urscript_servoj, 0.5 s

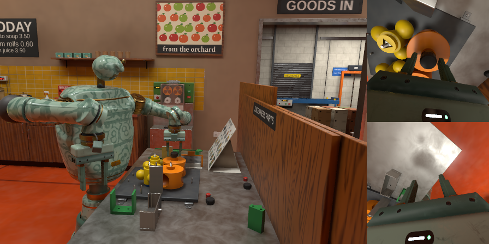R joints 113 56 -108 80 -115 109 2, 521 -404 1100, 0 -1 -100, -25 -97 1, 54. L joints 65 53 -62 130 -149 130 150, 354 219 1015, -1 1 -100, 81 58 -1, 53. Torso joints 376. Base. Camera 1160 -867 1418, -56 81 -17, 82 57 2
servoj([1.9733, 0.9796, -1.8772, 1.3973, -2.0123, 1.8973, 0.0383]) # right
rq_move(129) # right
servoj([1.1393, 0.9274, -1.0906, 2.2735, -2.5936, 2.2775, 2.6174]) # left
rq_move(132) # left
set_torso([0.376])
set_base([0.000, 0.000, 0.0000])

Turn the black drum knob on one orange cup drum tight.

servoj([1.9739, 0.9809, -1.8772, 1.3989, -2.0126, 1.8974, 0.0386]) # right
servoj([1.2311, 0.9562, -1.1973, 2.2790, -2.4979, 2.1658, 2.1060]) # left
rq_move(255) # left
set_base([0.000, 0.000, -0.0003])
